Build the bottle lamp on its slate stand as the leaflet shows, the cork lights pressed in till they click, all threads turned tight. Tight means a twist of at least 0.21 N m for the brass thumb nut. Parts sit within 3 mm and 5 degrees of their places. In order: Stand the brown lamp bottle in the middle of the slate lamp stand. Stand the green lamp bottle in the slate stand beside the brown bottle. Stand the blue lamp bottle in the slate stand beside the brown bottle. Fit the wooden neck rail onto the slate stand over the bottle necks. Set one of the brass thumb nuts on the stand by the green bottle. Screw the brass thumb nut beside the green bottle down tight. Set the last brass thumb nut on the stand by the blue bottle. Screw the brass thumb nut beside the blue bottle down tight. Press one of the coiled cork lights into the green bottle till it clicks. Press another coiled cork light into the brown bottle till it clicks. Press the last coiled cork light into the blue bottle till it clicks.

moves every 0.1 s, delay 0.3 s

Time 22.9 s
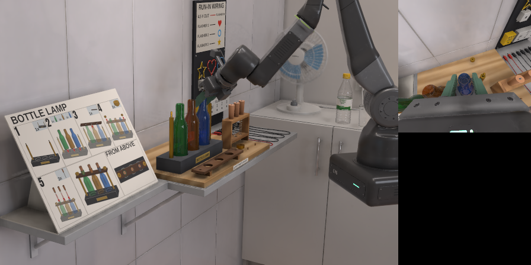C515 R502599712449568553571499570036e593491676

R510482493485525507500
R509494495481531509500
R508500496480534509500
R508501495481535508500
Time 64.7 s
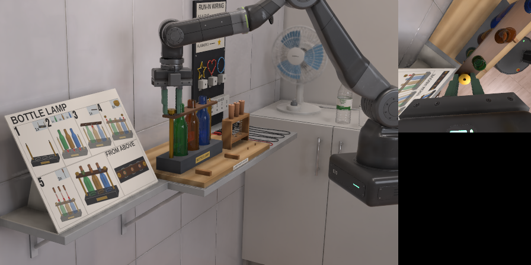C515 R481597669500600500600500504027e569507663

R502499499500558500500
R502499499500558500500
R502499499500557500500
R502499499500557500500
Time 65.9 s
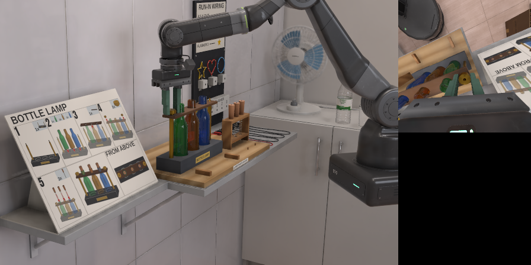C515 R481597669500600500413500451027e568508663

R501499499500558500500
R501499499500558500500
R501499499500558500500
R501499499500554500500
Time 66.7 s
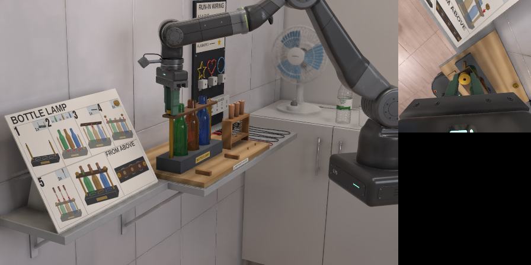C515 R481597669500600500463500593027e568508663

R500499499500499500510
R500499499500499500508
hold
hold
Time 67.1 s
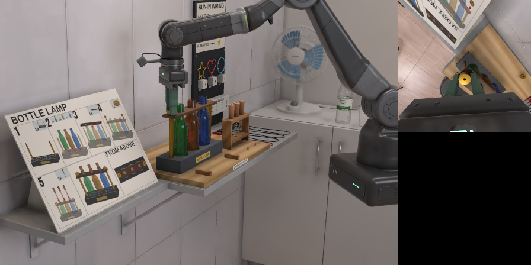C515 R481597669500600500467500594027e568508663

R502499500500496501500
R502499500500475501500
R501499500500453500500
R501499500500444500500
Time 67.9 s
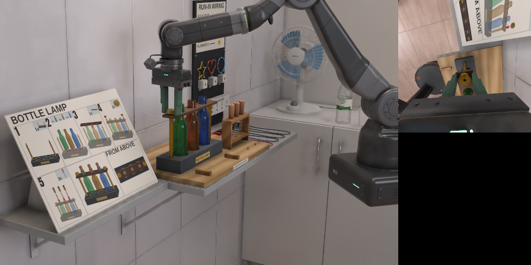C515 R481597669500600500408500540035e568508663

R501499500500442500500
R502499500500442500500
R502499500500443500500
R501499500500443500500
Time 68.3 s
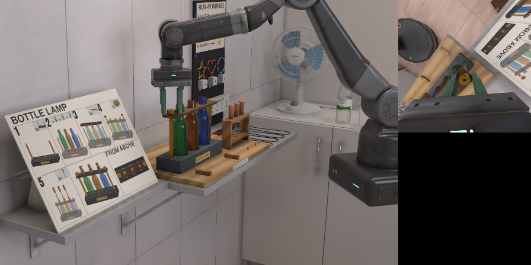C515 R481597669500600500411500454035e568508663

R501499500500442500500
R501499500500442500500
R501499500500442500500
R501499500500442500500
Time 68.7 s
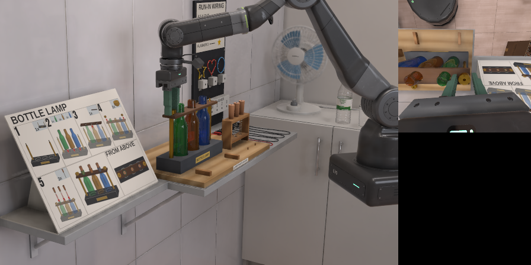C515 R481597669500600500480500402035e568508663

R501500500500443500500
R501499500500443501500
R501499500500442501500
R502499500500442500500
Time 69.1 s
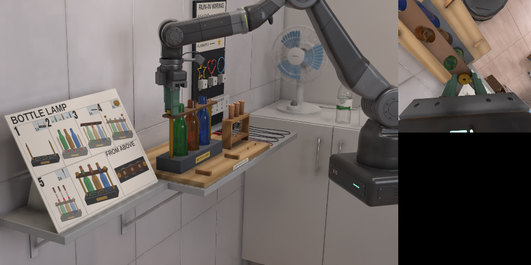C515 R481597669500600500564500423035e568508663

R501500500500442500500
R501499500500442500500
R501499500500443500500
R501499500500443501500
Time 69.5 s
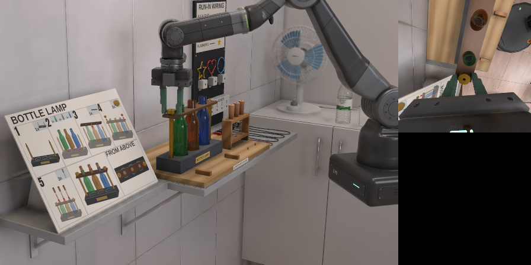C515 R481597669500600500600500501035e568508663

R501499500500446501465
R501499500500467500500
R501499500500489500500
hold
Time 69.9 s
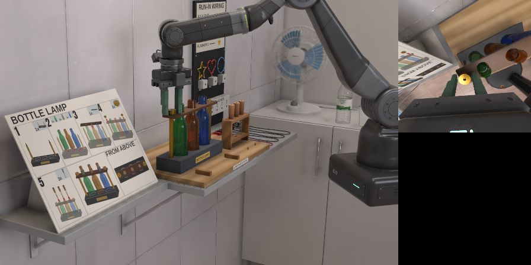C515 R481597669500600500564500577035e569507663

R501499500
hold
R501499500500504500500
R501499500500524500500
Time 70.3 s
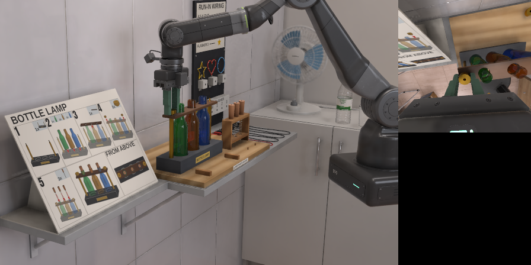C515 R481597669500600500556500583027e568508663

R501499500500544500500
R501499500500553500500
R501499500500555500500
R501499500500555500500
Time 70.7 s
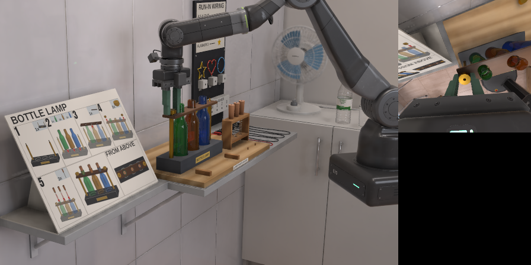C515 R481597669500600500581500558027e568508664

R502499499500555500500
R502499499500555500500
R502499499500555500500
R502499499500555500500
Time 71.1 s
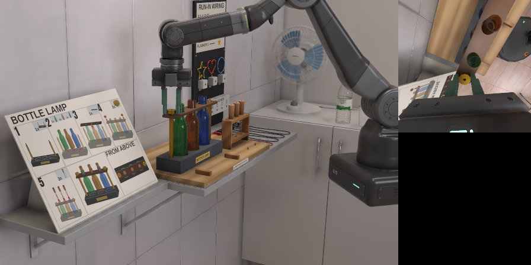C515 R481597669500600500597500477027e569507663

R502499499500555500500
R501499499500555500500
R501499499500554500500
R501499499500554500500
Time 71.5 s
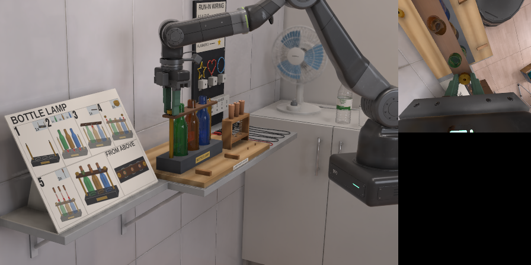C515 R481597669500600500547500412027e569507663

R501499499500555500500
R501499499500555500500
R501499499500555500500
R501499499500555500500
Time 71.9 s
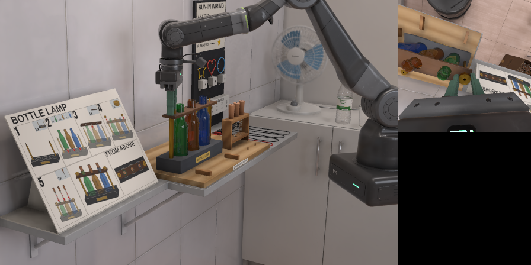C515 R481597669500600500466500406027e568508663

R501499499500555500500
R501499499500555500500
R501499499500555500500
R501498499500555500500
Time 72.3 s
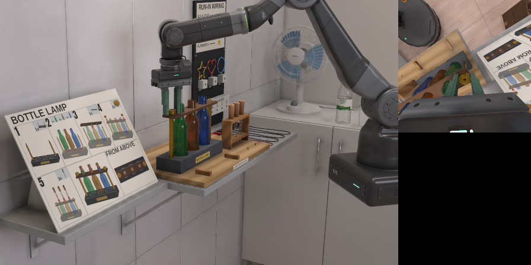C515 R481597669500600500407500463027e568508663

R501498499500556500500
R501499500500556501500
R501499501500552500500
R502499500500533500500
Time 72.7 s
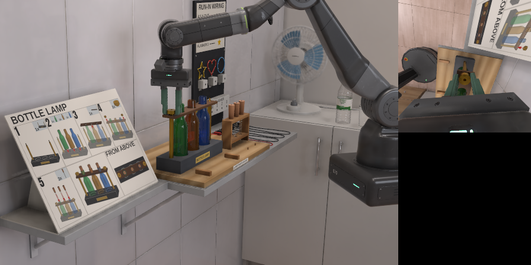C515 R481597669500600500411500545027e568508663

R501499500500512500500
R501499500500503500500
hold
hold
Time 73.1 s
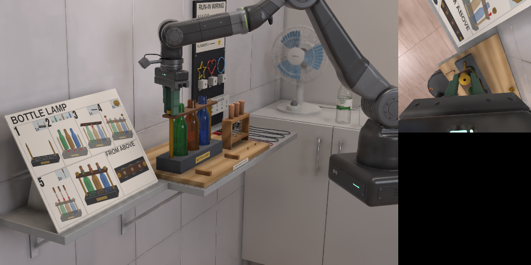C515 R481597669500600500442500582027e568508663

R501499500500515500500
R501499500500527500500
R501499500500519500500
R501499500500507500500
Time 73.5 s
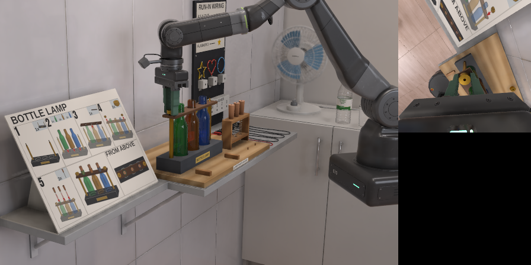C515 R481597669500600500451500587027e568508663

hold
hold
R501499500500502501510
R501499500500502501509
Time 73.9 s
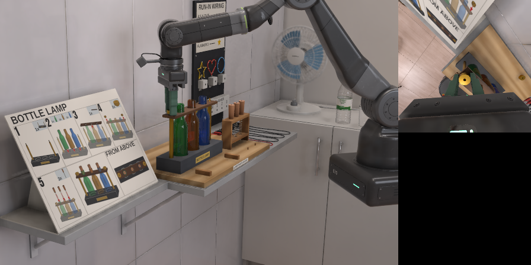C515 R481597669500600500465500594026e568508663

R502499500500501500500
hold
R501499500
hold
hold
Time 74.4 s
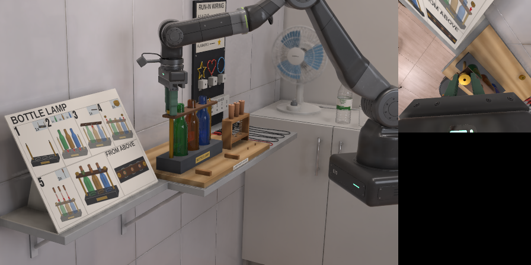C515 R481597669500600500466500594035e568508663

hold
R501488500
R501477501500499500497
R502470506501494500500
R503470515502486500500
